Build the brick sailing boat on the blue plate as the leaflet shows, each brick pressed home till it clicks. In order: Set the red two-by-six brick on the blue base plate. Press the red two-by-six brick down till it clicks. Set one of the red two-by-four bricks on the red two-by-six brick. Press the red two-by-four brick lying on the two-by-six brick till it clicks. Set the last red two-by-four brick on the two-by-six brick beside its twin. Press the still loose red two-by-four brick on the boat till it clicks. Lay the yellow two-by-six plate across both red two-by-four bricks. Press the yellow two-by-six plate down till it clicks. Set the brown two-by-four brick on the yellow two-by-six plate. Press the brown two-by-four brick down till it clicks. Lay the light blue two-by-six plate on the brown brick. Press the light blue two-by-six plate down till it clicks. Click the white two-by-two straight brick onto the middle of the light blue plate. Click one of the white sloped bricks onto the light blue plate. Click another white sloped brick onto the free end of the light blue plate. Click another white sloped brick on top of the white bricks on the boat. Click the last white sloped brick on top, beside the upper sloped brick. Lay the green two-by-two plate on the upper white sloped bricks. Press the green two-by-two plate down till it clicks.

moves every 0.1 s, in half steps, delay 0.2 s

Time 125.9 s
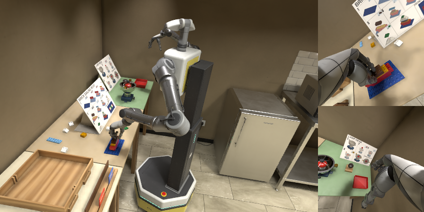C528 R504618754500600500413500549104t509490633i525612635m507613635r489613631e600615744 L454714524498600500599502487011t516464635i526435636m507439635r489457571e538636460

L503498495i500503500
L502476496502498496500i499504499
L499464497m501487504
L499472497m500504498
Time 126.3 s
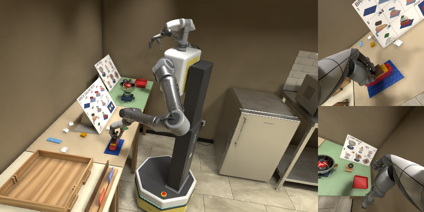C528 R504618754500600500413500549104t509490633i525612635m507613635r489613631e600615744 L455713523499600500599501487009t517461635i526435636m507435637r489457571e538635460

Lm499513495
L503498499m499513495
Lm499508496
Li500499500
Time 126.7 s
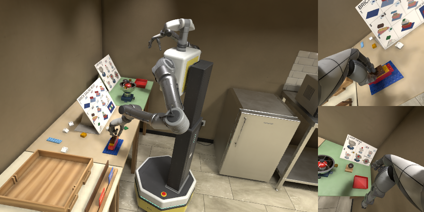C528 R504618753500600500413500549104t509490633i525612635m507613635r489613631e600615744 L455708523501600501599499487010t517461635i525438635m508430639r489457571e537631458

Lt498507502i500490503m499506495
Lt496523503i499472504m499516480
Lt494539501i497460501m499518460
Lt493541497i493461496m501510455
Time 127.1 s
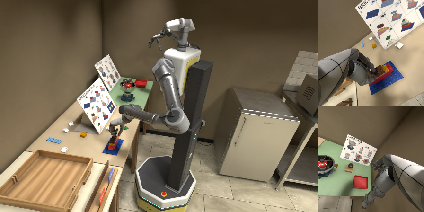C528 R504618753500600500413500549104t509490633i525612635m507613635r489613631e600615744 L455708523501600501599499487011t516464636i526432637m506441633r489457571e537631458

Lt496528495m501499466
Li494489497
hold
hold
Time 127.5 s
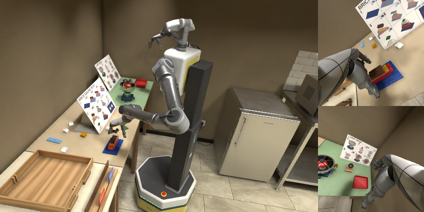C528 R504618753500600500413500549104t509490633i525612635m507613635r489613631e600615744 L455708523501600501599499487067t509506634i520391636m506455585r489457571e537631458

L496480498500498500500t500499500i499502500
L489458499500492500500t501495501i500505501e506510505
L473450500500484500500t502491501i500508500e505540516
L455452500500474500500t502489500i500507499e481560520
